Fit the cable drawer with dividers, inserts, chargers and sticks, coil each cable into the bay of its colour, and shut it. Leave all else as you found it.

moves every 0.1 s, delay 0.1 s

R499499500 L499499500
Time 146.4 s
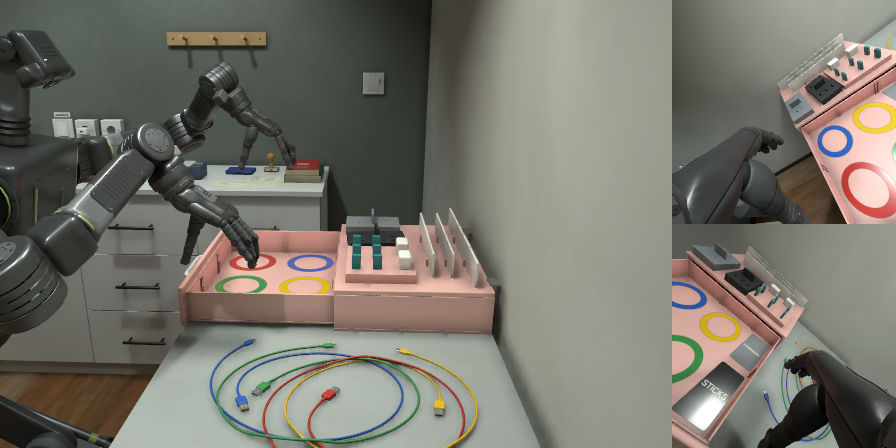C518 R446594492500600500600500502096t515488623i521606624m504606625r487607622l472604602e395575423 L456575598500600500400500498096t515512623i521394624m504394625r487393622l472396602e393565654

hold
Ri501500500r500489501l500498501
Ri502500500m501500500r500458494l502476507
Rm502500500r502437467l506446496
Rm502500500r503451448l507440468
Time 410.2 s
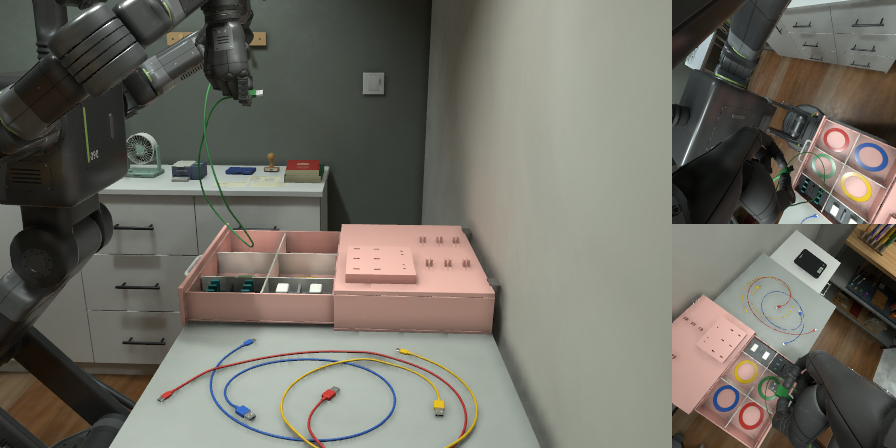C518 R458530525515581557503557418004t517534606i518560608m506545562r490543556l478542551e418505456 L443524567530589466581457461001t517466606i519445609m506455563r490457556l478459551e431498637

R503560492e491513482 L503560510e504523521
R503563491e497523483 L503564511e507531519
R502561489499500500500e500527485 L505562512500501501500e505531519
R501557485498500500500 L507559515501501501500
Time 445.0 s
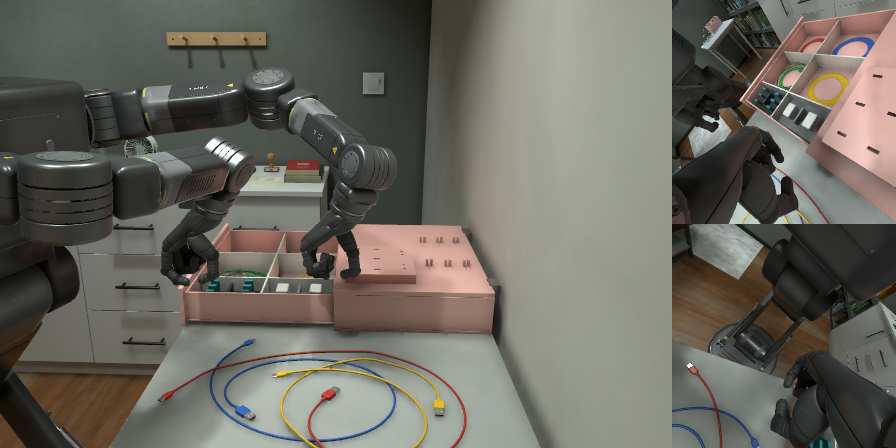C518 R438602480520598494407521530008t518531606i518563608m506544574r490540566l478539560e421543410 L497603487519598491589479459011t518471607i518435608m506457574r490460566l478461560e466529536

R498499498 L498498499
R498500497 L498498498
hold
hold
hold
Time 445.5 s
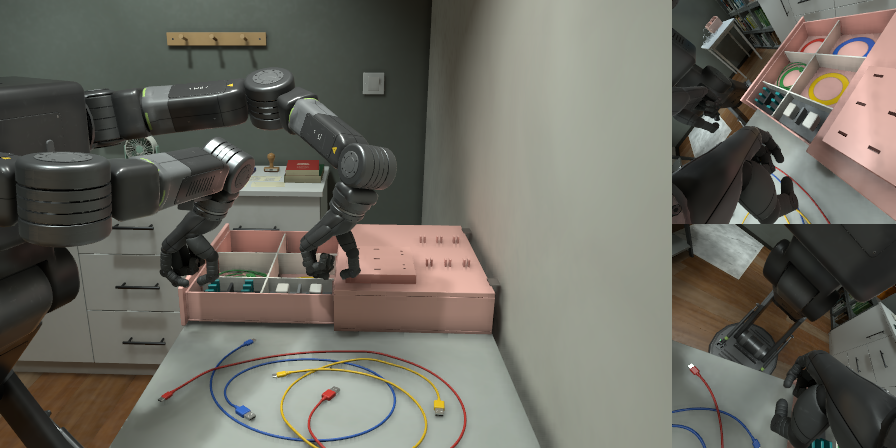C518 R438602480520598494407521530008t518531606i518563608m506544574r490540566l478539560e421544410 L497603486519598491589479459011t518471607i518435608m506457574r490460566l478461560e466529535

L499499500
B502495493
B506485477
R499498497500500500500 B511473459
B513466448
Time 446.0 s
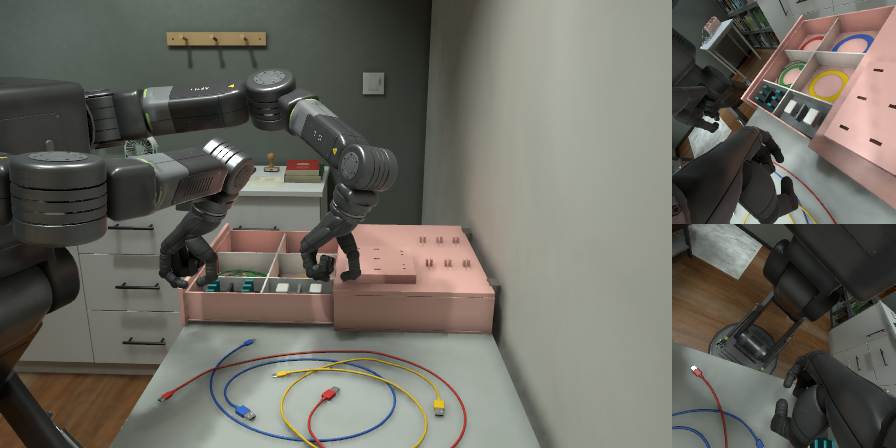C518 R438602476520598493407521532008t518531606i518563608m506544574r490540566l478539560e419544405 L497603482519598490588479457011t518471607i518435608m506457574r490460566l478461560e467529530

B513466449
B511472459
R498499506 B506486479
hold
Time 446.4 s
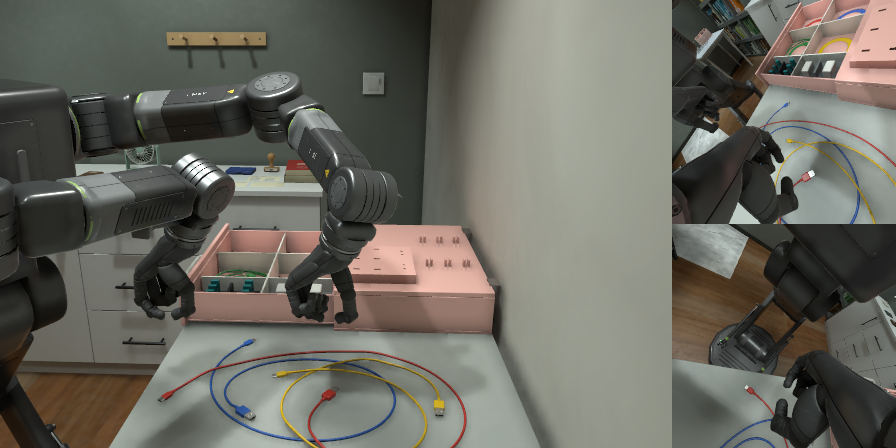C518 R435602447518598491413520545008t518531606i518563608m506544574r490540566l478539560e407543383 L494603443517598489580480444011t518471607i518435608m506457574r490460566l478461560e472529499

hold
hold
hold
hold
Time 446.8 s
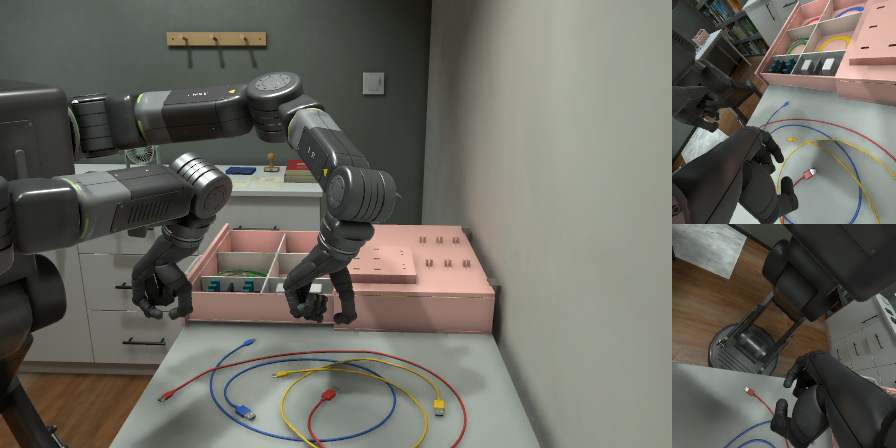C518 R435602449518598490413521545008t518531606i518563608m506544574r490540566l478539560e406543383 L495603446517598487580479444011t518471607i518435608m506457574r490460566l478461560e473529498

hold
hold
hold
hold
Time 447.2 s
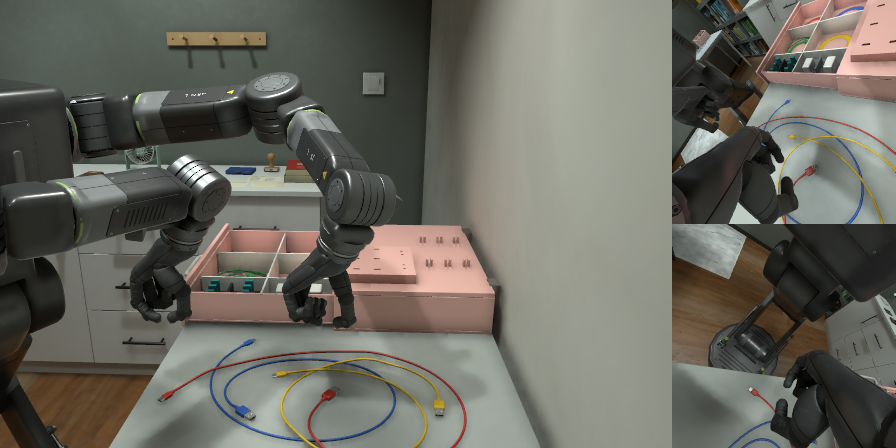C518 R435602447518598491413520546008t518531606i518563608m506544574r490540566l478539560e406543382 L494603443517598488580479444011t518471607i518435608m506457574r490460566l478461560e473529497

hold
R499507498501500502500 L498505498
R499517498503500505500e499522503 L498513498
R499530499505500509500e497538506 L499523499
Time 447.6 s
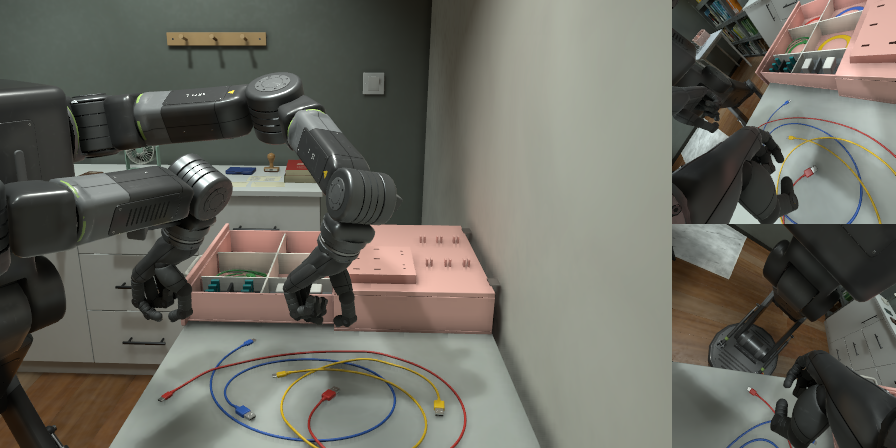C518 R435604448516598491413519546008t518531606i518563608m506544574r490540566l478539560e406547382 L494604444517598488580479444011t518471607i518435608m506457574r490460566l478461560e473530497

R500537499506500511500 L499527499
R500534499505500511500 L499525499
R499525499504500508500 L499518499
R498513500 L498509499
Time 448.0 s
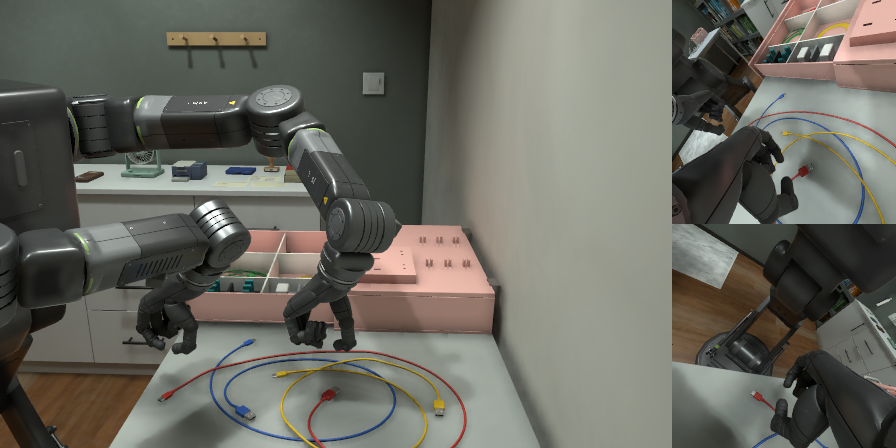C518 R435617448502600499411502546008t518531606i518563608m506544574r490540566l478539560e405559386 L495614443517598488580479444011t518471607i518435608m506457574r490460566l478461560e473536495

R498504500501500501500
R499499500
hold
hold
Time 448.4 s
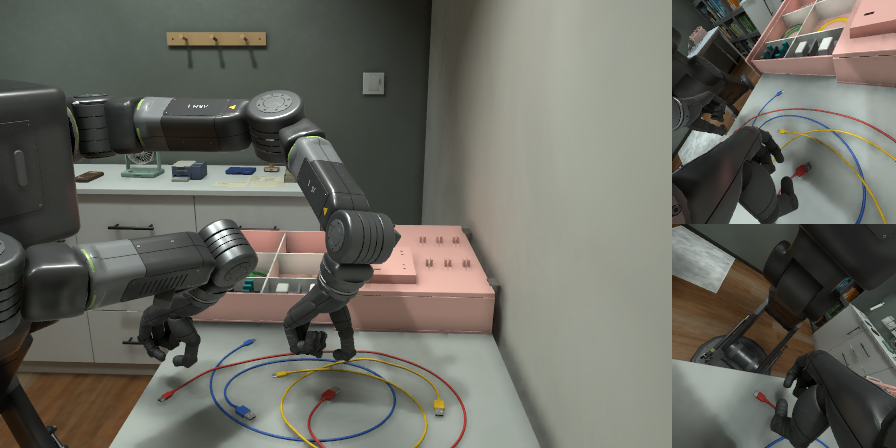C518 R435620448500600500411500546008t518531606i518563608m506544574r490540566l478539560e405560387 L494616443517598488580479444011t518471607i518435608m506457574r490460566l478461560e473536495

R498504497500501500500
R497511495
R496519493501502501500e493517498
R495524493501502501500e491524499
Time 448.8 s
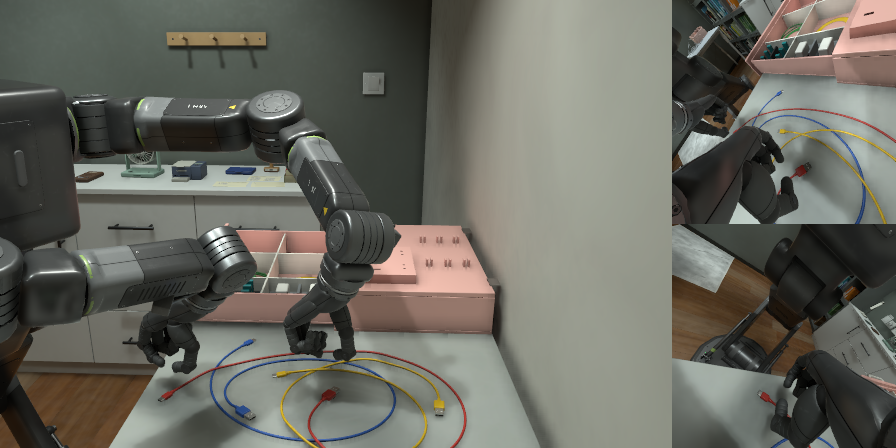C518 R434623447500600500412500547008t518531606i518563608m506544574r490540566l478539560e404561386 L494616443517598488580479444011t518471607i518435608m506457574r490460566l478461560e473536495

R496524495e492522501 L499499500
R497521497
R499514499
R499509500
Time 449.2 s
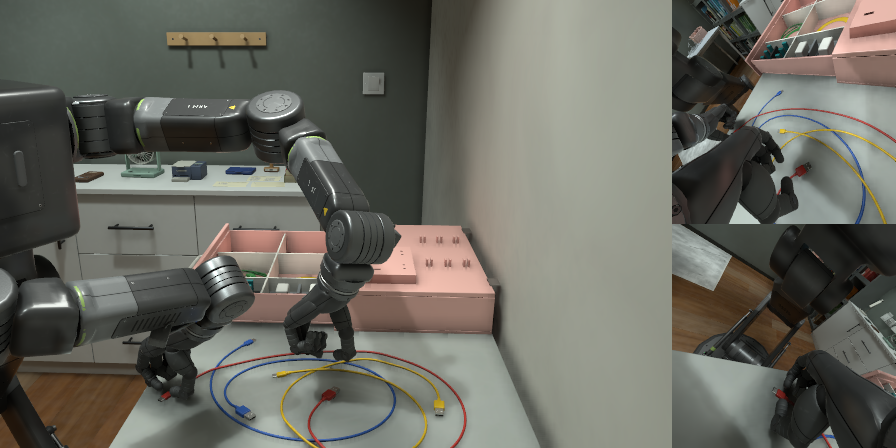C518 R433632445499600501413498549008t518531606i518563608m506544574r490540566l478539560e402569386 L494616443517598488580479444011t518471607i518435608m506457574r490460566l478461560e473536495

R499504500
hold
Ri499500501
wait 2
Rt500504501i501496501
hold
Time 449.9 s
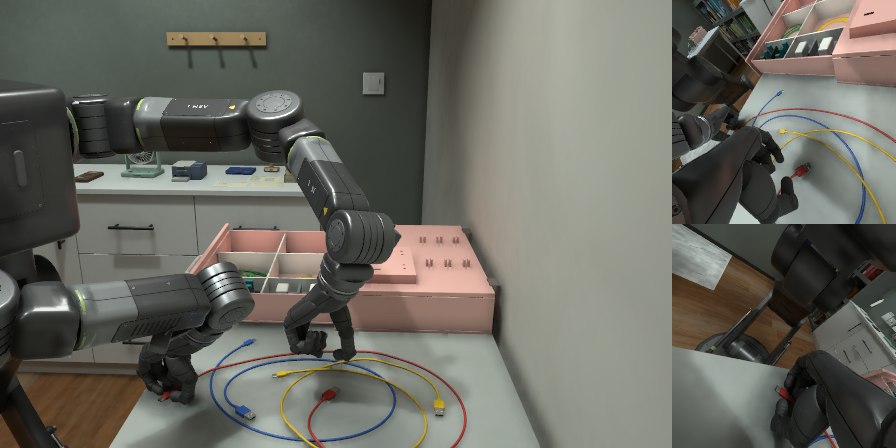C518 R433634445499600501413498549007t518531606i518563607m506544574r490540566l478539560e401570387 L494616443517598488580479444011t518471607i518435608m506457574r490460566l478461560e473536495

Ri501496501
Rt500502500i500495500
Rt500502500
Rt500499500i500499500
